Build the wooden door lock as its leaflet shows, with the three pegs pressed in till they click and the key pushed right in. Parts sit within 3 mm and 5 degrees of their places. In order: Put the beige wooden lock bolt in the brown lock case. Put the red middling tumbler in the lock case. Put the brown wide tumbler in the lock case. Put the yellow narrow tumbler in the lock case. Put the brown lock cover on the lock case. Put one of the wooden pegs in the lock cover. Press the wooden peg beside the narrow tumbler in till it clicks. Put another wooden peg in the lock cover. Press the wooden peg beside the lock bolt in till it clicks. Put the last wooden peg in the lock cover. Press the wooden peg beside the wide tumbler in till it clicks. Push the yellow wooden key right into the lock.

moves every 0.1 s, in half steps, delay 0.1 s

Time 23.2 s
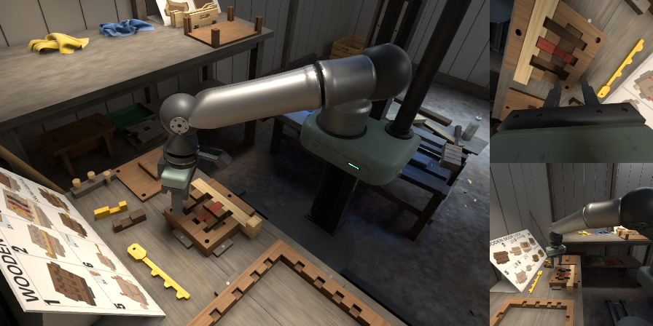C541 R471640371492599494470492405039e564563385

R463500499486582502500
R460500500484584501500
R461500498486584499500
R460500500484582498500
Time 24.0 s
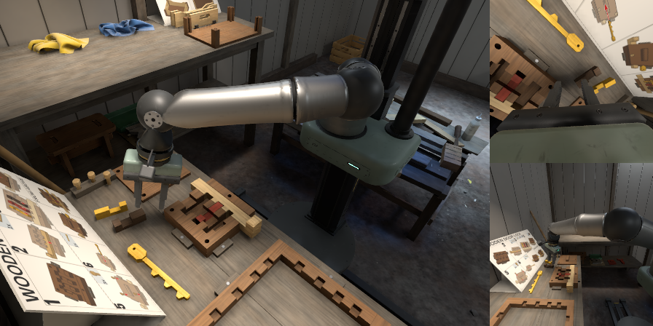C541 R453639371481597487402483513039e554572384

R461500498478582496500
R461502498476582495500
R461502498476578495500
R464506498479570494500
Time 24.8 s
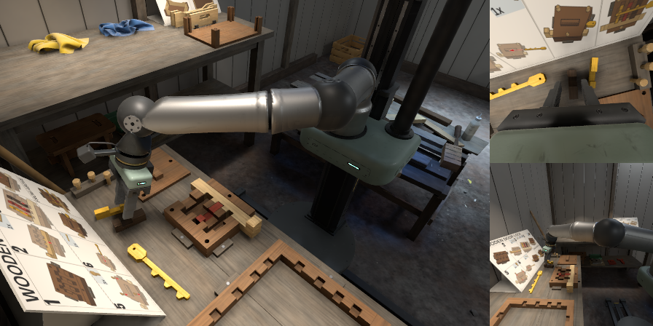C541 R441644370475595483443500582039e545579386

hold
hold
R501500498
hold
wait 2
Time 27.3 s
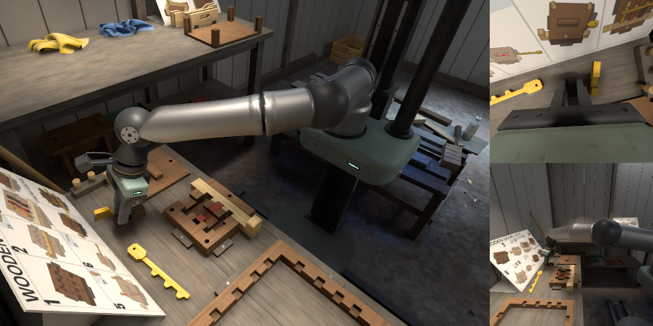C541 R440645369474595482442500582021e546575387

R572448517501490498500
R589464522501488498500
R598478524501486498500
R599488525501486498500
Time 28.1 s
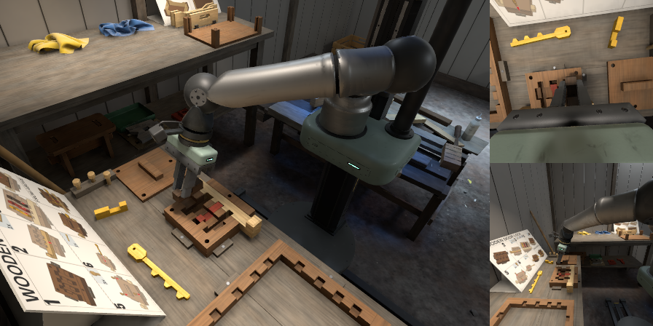C541 R476635378478595477428500569021e577556385

R509532502
R503518502
hold
R500502500
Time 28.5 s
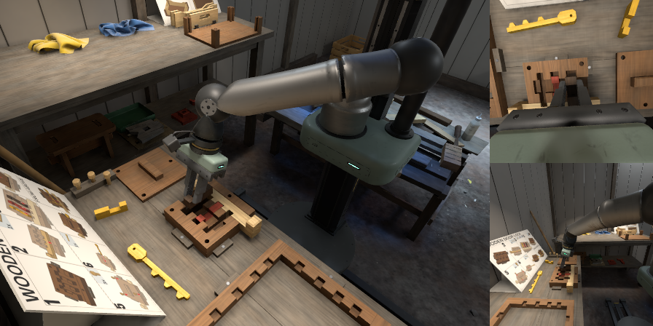C541 R479641378479595477427500569021e577557385

hold
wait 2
R498504499499502502500
R498510499499504502500
R498512499500504500500
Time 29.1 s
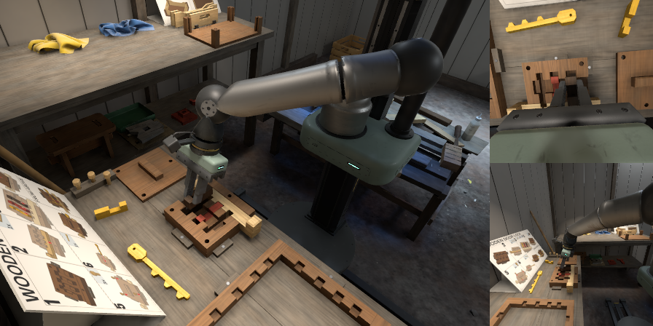C541 R478642378478595477428500570021e577558384

R500510500
R500510500
R500510500
R499512502
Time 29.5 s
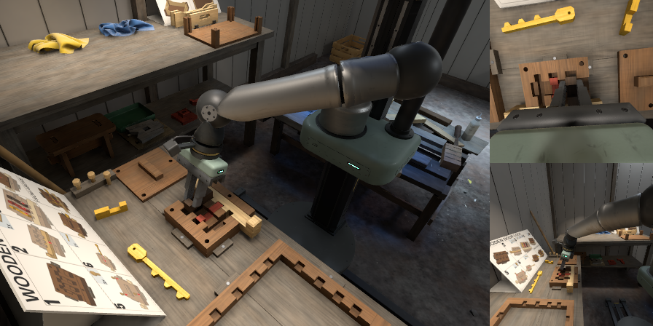C541 R478644378478595477429500570021e576559384

R500512500
R500512500
R500510500
R500510500
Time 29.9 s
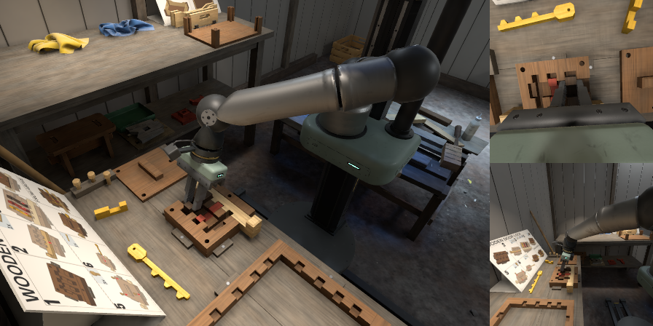C541 R478647378478595477429500570021e576560383

R500510500
R500512500
R500510500
R500500500500500500500
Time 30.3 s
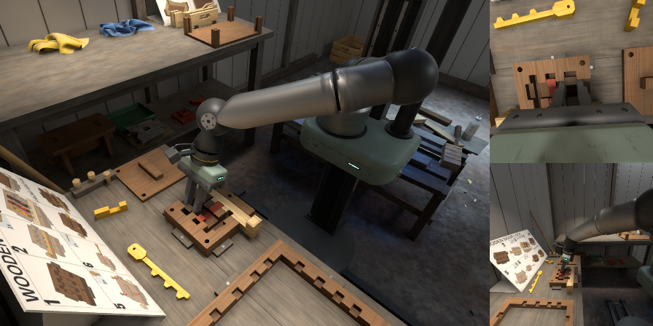C541 R478648378478595476429501570021e575561383

hold
hold
hold
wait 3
R500502500502502501500
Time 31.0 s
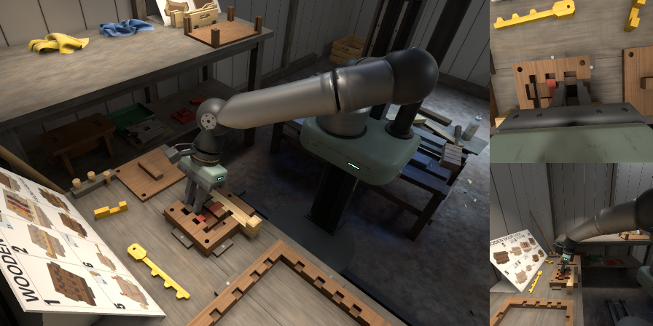C541 R478648378478595477429501570021e575561383

R502506501503502500500
R502508501
hold
hold
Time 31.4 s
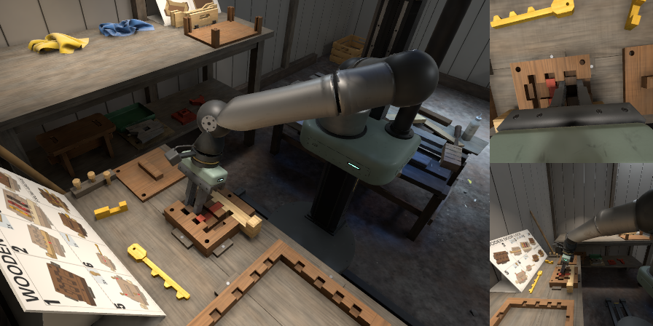C541 R478649378478595478429500571021e576562382

R500502500500500500510
R500502500500500500508
hold
hold
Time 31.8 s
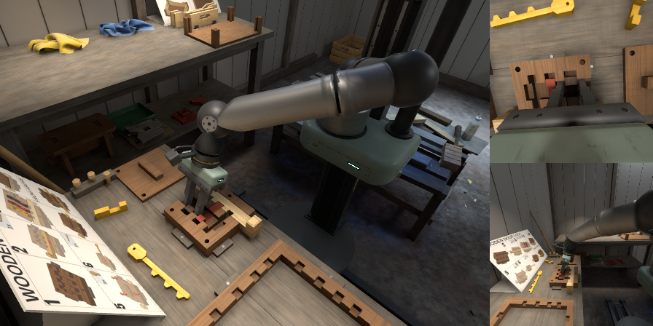C541 R478649378478595478429500571029e576562382

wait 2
R500484500
R500468500
R500462500
R500466500
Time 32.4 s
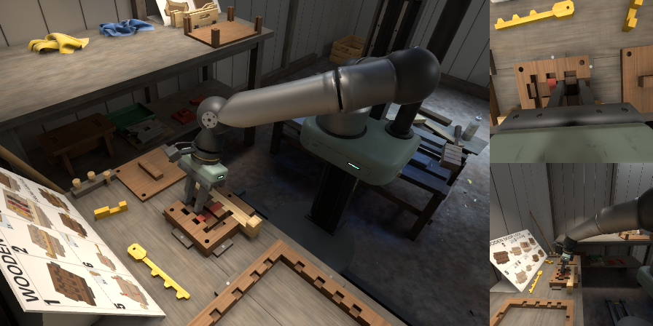C541 R478645378478595478429500571029e577559384

R500482500
R500494500
hold
hold
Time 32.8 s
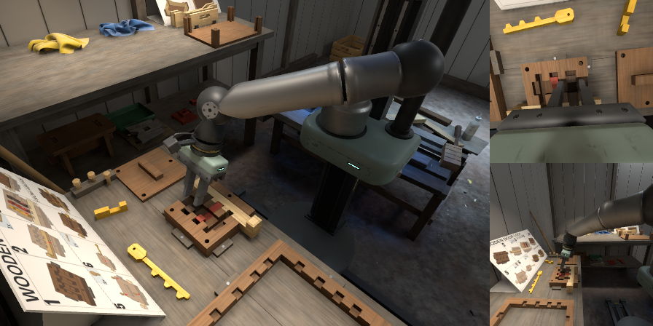C541 R478641378478595478429500571029e577558384

B500499500
B500492500
B500478500
B500463500
B500452500
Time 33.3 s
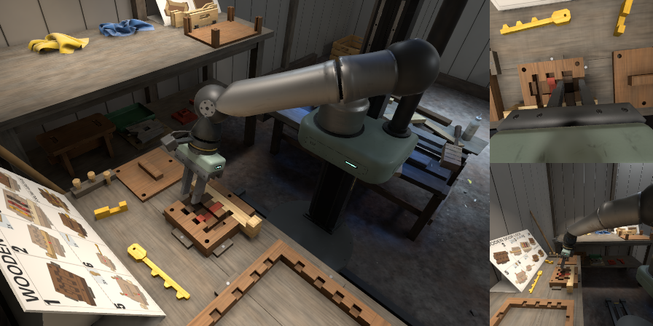C541 R472641384478595478429500571029e571558390

B500445500
B500444500
B500448500
B500456500
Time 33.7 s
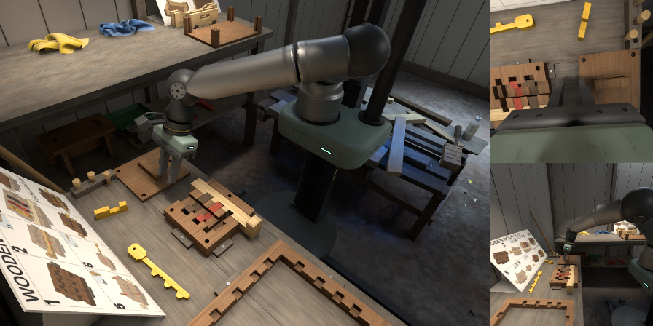C541 R456641399478595478429500571029e553558407

B500468500
B500483500
hold
hold
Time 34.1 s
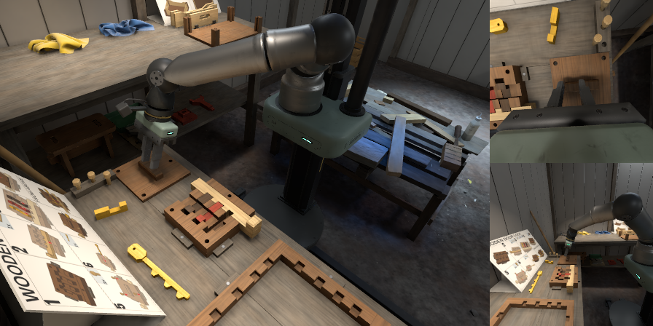C541 R447641408478595478429500571029e547558413

hold
hold
hold
R496500492506480502500
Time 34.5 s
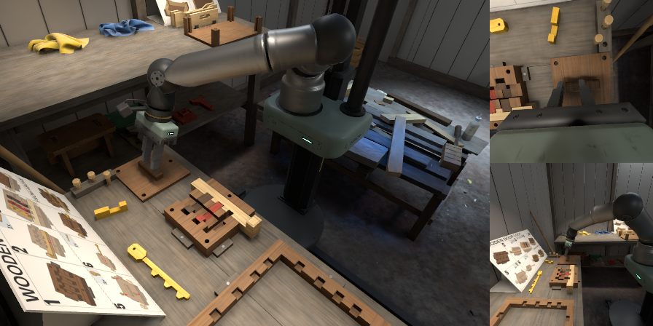C541 R448641407478595478429500571029e547558413

R492500484512458507503
R490500480517440508500
R488500476521428508500
R485500474521422508500
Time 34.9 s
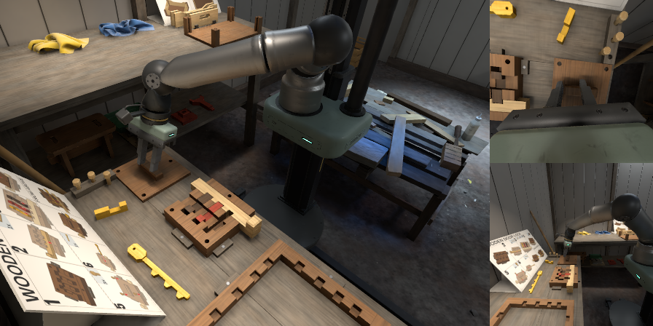C541 R446641404481596481409490541032e544559413

R485500474521420508500
R485500474520418507500
R486500472518418506500
R486498472516418505500
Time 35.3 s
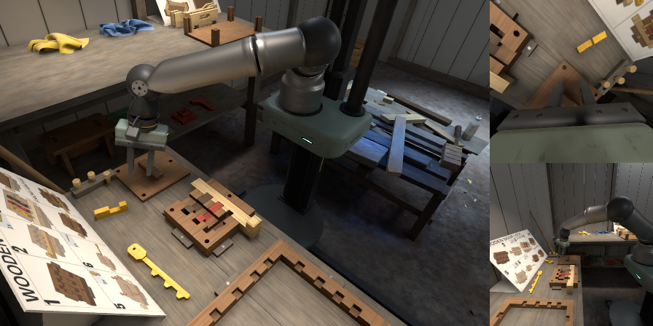C541 R443641397485598486404482478032e538560414

R486498472515418504500
R486500472516418502500
R485500474516418502500
R485500474513418500500
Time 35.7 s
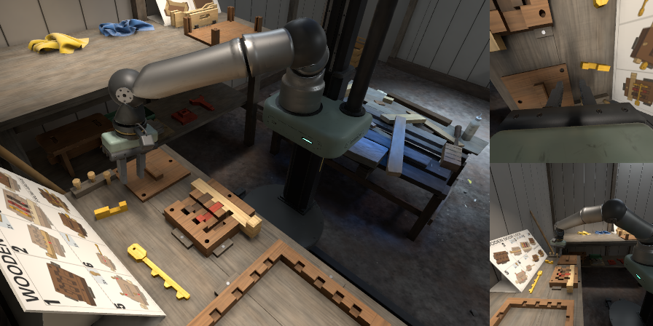C541 R440641391491599491437487423032e531562415

R486498472511416498500
R486498472510416500500
R486500472508418499500
R486502475508420496500
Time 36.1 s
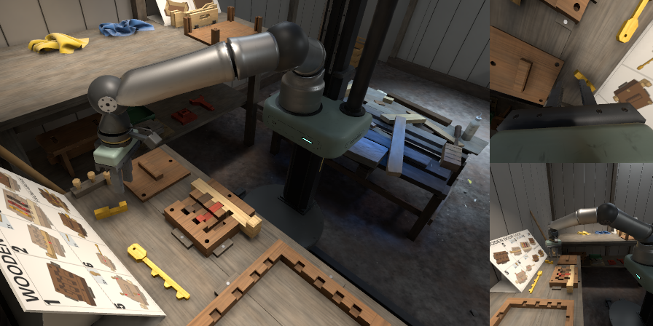C541 R437641385496600495496495400032e522565416

R485504476508426496500
R490512483505446496500
R496522489502468497500e486530495
R499520494500486500500
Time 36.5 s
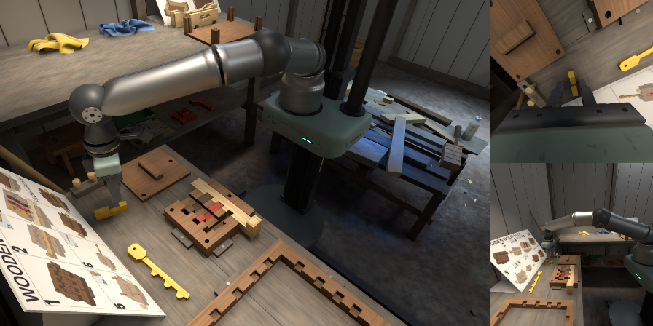C541 R434643380500600499543499410032e516571417

R500516497500496500500
hold
hold
hold
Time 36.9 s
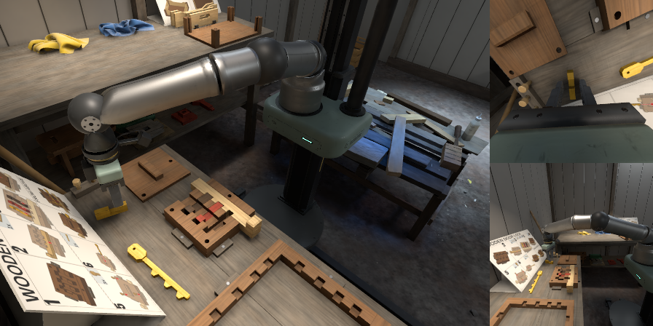C541 R434645380501600500547499412032e516573417

hold
hold
R500518500
R502536501502498501500
R502536501
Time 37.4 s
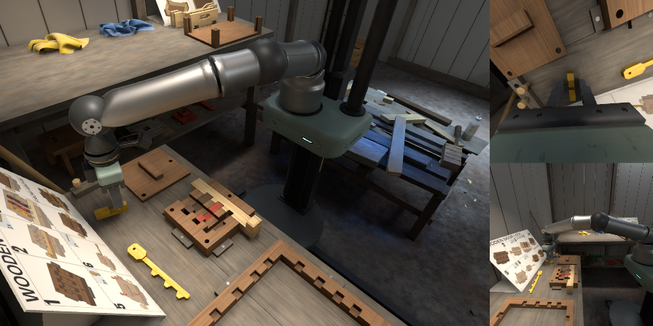C541 R434649380500600500547500412032e516574416

R500522500
R500512500
R500504500
hold
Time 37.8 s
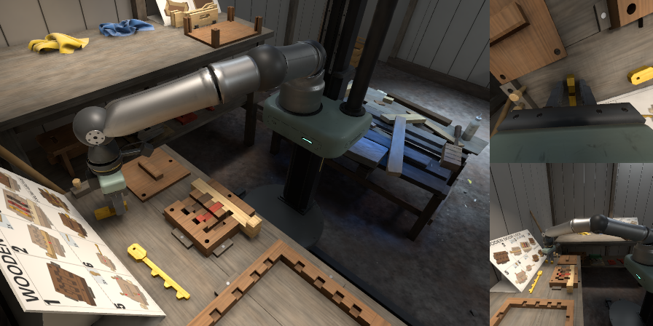C541 R434653380500600500547500412032e516576415

hold
R500500500500500500468
hold
hold
hold
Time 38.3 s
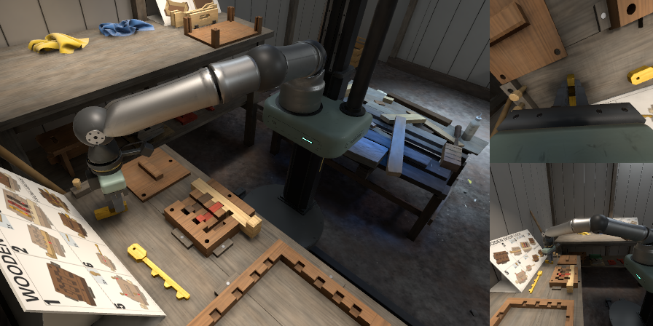C541 R434652380500600500547500412013e516576415

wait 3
R506474499500508500500
R514450495500520500500
R533444490500546500500
R550454487500572500500
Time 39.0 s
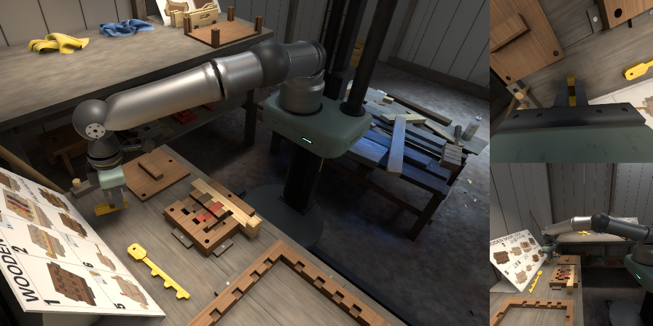C541 R438644379500600500530500405013e520571415

R561468486500584500500
R562482484500586500500
R560490483500586500500
R562492484500588500500
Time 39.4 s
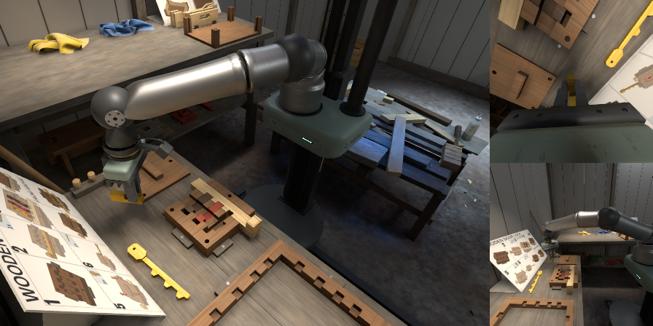C541 R450639376500600500473500404013e534568411

R562492484501588498500
R560492483501586498500
R560492483500586500500
R562492484500588500500
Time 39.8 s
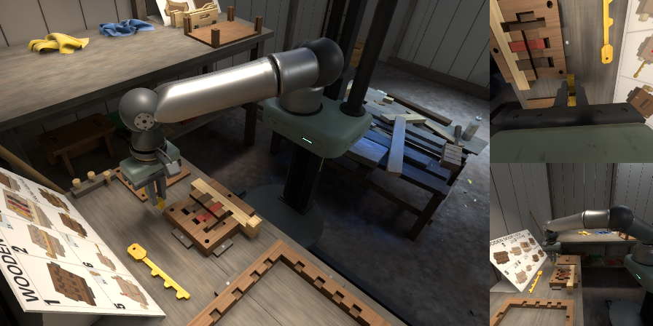C541 R465637372500600500414500448013e548568408

R562494484500588500500
R560494483500588500500
R562492484500588500500
R562494484501586498500
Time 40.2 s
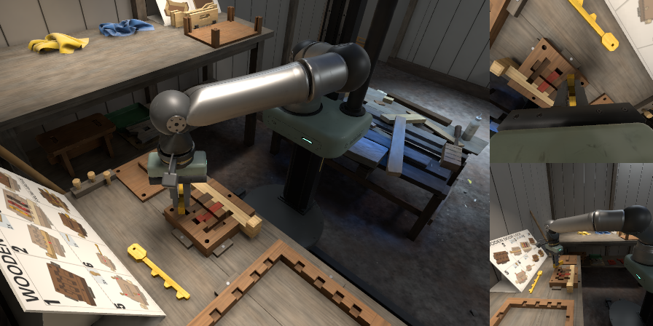C541 R479635369500600500401500514013e561570407

R559500485501584498500
R554506485500580500500
R540518490500556500500
R522530494500530500500
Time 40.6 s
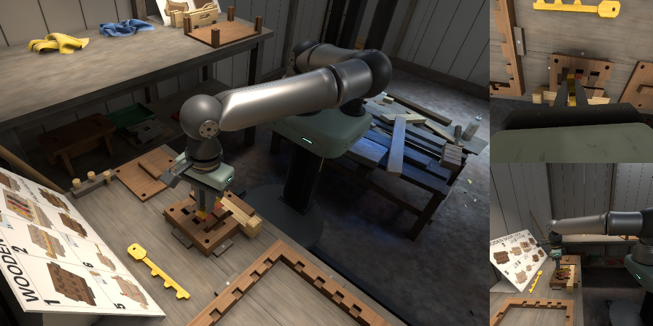C541 R490636366500600500421500562013e571573407

R508528496500514500500
R503518500
hold
R500502500500500500500
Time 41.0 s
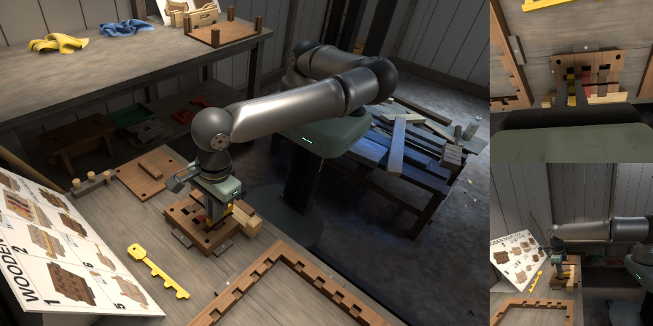C541 R492641366500600500427500569013e572575406

hold
hold
R500502500
R500508500
R500510500501500498500
